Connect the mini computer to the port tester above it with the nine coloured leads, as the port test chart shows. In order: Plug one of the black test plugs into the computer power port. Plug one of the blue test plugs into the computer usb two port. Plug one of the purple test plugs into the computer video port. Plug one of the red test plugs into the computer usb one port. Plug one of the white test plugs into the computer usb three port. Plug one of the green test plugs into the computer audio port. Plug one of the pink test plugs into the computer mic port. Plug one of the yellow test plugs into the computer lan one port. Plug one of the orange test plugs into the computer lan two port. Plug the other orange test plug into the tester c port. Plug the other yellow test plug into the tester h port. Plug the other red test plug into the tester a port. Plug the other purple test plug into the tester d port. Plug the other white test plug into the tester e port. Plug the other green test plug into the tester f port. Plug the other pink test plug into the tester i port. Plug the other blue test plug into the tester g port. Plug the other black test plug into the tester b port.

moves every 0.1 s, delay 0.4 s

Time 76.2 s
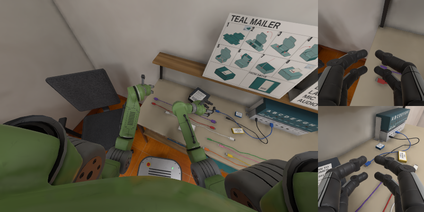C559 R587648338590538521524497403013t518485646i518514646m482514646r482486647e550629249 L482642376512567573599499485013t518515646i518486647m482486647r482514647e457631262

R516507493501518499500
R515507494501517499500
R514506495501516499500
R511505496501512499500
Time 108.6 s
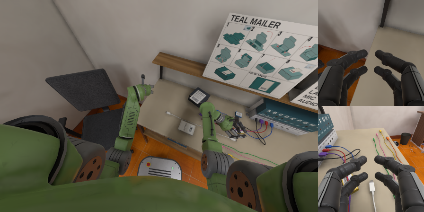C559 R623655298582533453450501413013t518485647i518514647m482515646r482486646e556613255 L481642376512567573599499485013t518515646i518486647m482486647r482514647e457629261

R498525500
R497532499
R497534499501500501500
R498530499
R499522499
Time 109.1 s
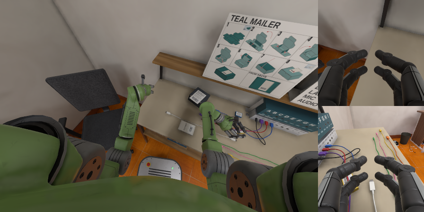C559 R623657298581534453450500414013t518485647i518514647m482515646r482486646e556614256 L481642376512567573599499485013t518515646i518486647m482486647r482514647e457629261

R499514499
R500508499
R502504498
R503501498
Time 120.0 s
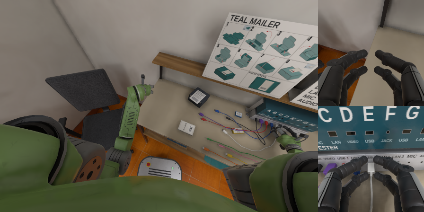C559 R702669310540535585590501457010t518486647i518513646m482514647r482487646e608614247 L481642376512567573599499485013t518515646i518486647m482486647r482514647e456629261

R497493496r500498501
R494486490r500499501
R491477483r500502500
R490471478r500503500
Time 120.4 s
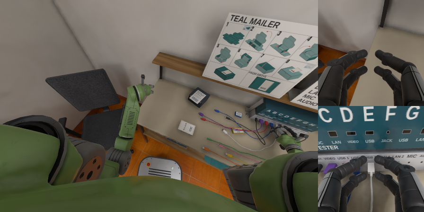C559 R702668310540535585590501457013t518486647i518514647m482515646r482484646e608614247 L481642376512567573599499485013t518515646i518486647m482486647r482514647e456629261

R492469478500500500500
R497468478499501501500
R503465477497502502500
R506462476495503503500
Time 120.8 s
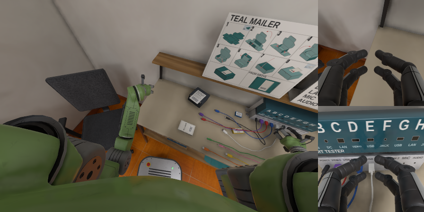C559 R700661305541535584590500456013t518486647i518514647m482515646r482483647e603615245 L481642376512567573599499485013t518515646i518486647m482486647r482514647e456629261

R506463476494504503500
R504468477494505503500
R502475482496504502500
R501483488497503501500
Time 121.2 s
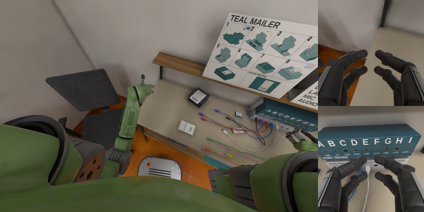C559 R700647295542539582589501454013t518486647i518514647m482515646r482485647e597611241 L481642376512567573599499485013t518515646i518486647m482486647r482514647e456629261

R500492494
hold
hold
hold
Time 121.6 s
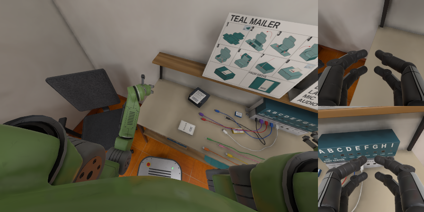C559 R702636287545546576586500449013t518486647i518514647m482515646r482485647e596605239 L481642376512567573599499485013t518515646i518486647m482486647r482514647e456629261

hold
hold
R498498500
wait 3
B500496497
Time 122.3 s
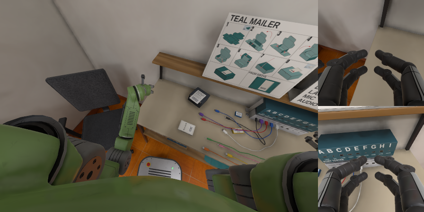C559 R702634286546547575585500448013t518486647i518514647m482515646r482485647e596604239 L481642376512567573599499485013t518515646i518486647m482486647r482514647e456629261

B500489489
B499481478
B497472469
B496464461
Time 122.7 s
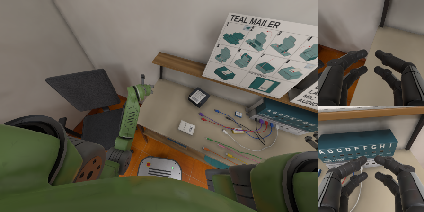C559 R702634286546547575585500448013t518486647i518514647m482515646r482485647e595604239 L481642376512567573599499485013t518515646i518486647m482486647r482514647e456629261

B496457453
B495452447
B495448442
B494445439
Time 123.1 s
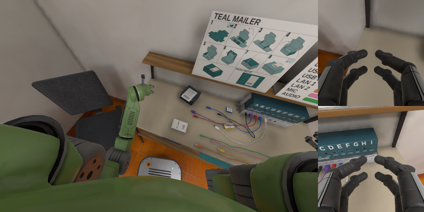C559 R702633286546547575585499448013t518486647i518514647m482515646r482485647e595604240 L482642376512567573599499485013t518515646i518486647m482486647r482514647e455629260

B493443437
B493443436
B494444437
B494447441
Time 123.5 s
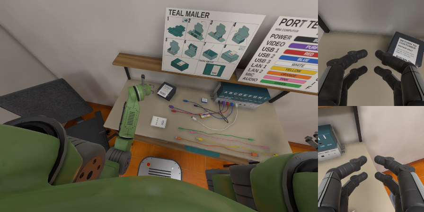C559 R702634286546547575585500448013t518486647i518514647m482515646r482485647e592604241 L481642376512567573599499485013t518515646i518486647m482486647r482514647e452629260

B495450445
B496456451
B496462458
B497469466
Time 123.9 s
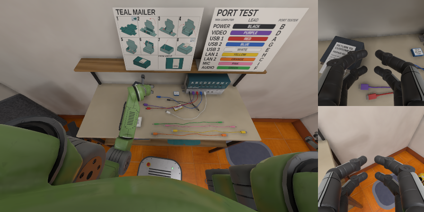C559 R701634286546547575585500448013t518486647i518514647m482515646r482485647e592604242 L481642376512567573599500485013t518515646i518486647m482486647r482514647e452629260

B498477474
B499486484
hold
hold
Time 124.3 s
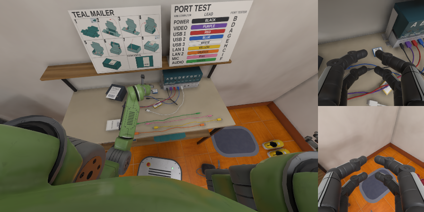C559 R701634286546547575585500448013t518486647i518514647m482515646r482485647e592604241 L480642376511567573599500485013t518515646i518486647m482486647r482514647e453629261

hold
hold
hold
hold
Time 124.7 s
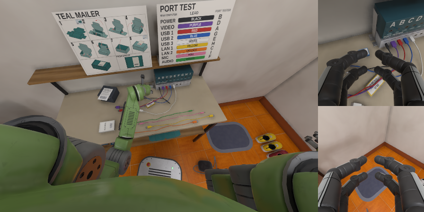C558 R701634286546547575585500448013t518486647i518514647m482515646r482485647e594604240 L480642377511567573599500485013t518515646i518486647m482486647r482514647e455629262

hold
hold
R497497499
hold
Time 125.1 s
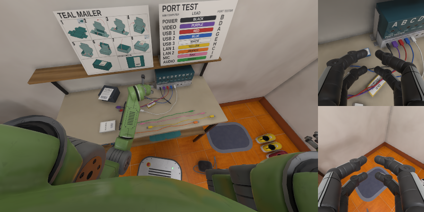C559 R702634286546547575585500448013t518486647i518514647m482515646r482485647e596604239 L481642376512567573599499485013t518515646i518486647m482486647r482514647e456629261

R500499500
R504497504502503497500
R508493508505506494500
R511489513507508491500
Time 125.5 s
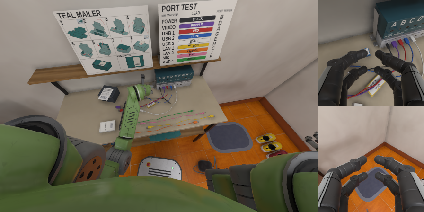C559 R701634286546547575585500448013t518486647i518514647m482515646r482485647e595604239 L481642376512567573599499485013t518515646i518486647m482486647r482514647e456629261

R513487517508510488500
R513485519509511487500
R510485520509512487500
R507485522509512488500
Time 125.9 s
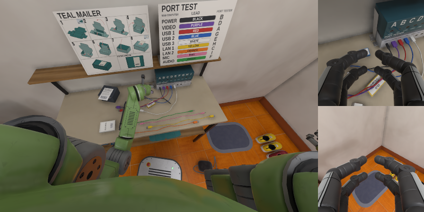C559 R704633288551542575583498444013t518486647i518514647m482515646r482485647e594606240 L481642376512567573599499485013t518515646i518486647m482486647r482514647e456629261

R503484525510513488500
R496484529510513488500
R489486534510513489500
R481488540510513491500
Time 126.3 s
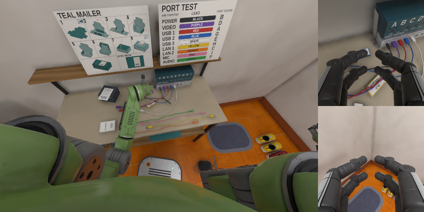C559 R711625297570520568570492430013t518485647i518514647m482515646r482485647e591611244 L481642376512567573599499485013t518515646i518486647m482486647r482514647e456629261

R473491544510513493500
R466494543508512495500
R462498540507510497500
R459501537506508499500
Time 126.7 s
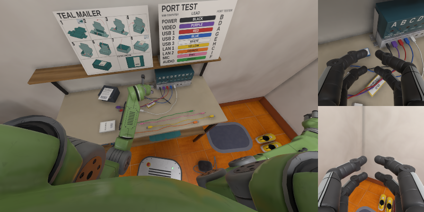C559 R709619311584499555554493416013t518485647i518514647m482515646r482485647e585617250 L481642376512567573599499485013t518515646i518486647m482486647r482514647e456629261

R457504535504506500500
R456506532503505501500
R456507529503505502500
R454508526503505503500
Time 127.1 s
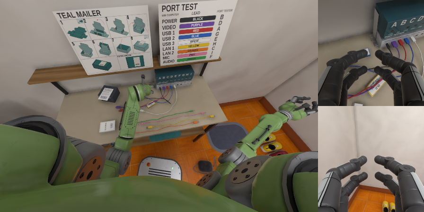C559 R695617329591489539540500408013t518485647i518514647m482515646r482485647e578618257 L481642376512567573599499485013t518515646i518486647m482486647r482514647e456629261

R452509523502504504500
R451511520501503504500
R451513517500503505500
R451513515500503505500
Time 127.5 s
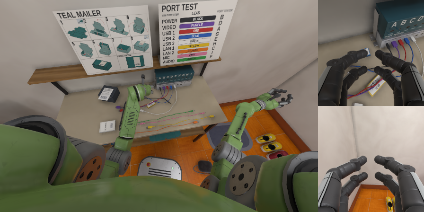C559 R676620343594489531532505405013t518485647i518514647m482515646r482485647e571617262 L481642376512567573599499485013t518515646i518486647m482486647r482514647e456629261

R450512514500502505500
R450513512499502505500
R450514510499502506500
R449514507499501506500
